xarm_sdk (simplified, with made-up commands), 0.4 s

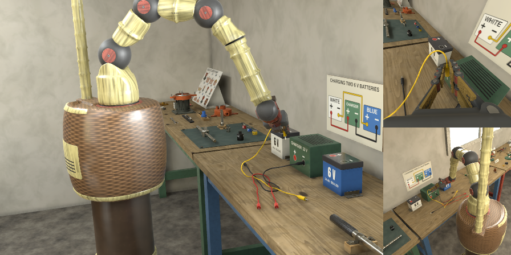R 646 -281 179, 74 48 -47, 62 -76 20, 11. Base. Camera -697 -1695 643, 52 83 -22, 84 -54 -6
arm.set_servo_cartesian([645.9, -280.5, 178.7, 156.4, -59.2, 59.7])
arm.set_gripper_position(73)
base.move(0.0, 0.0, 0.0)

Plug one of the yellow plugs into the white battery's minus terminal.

arm.set_servo_cartesian([712.6, -212.9, 186.6, 155.1, -75.1, 52.2])
arm.set_gripper_position(0)
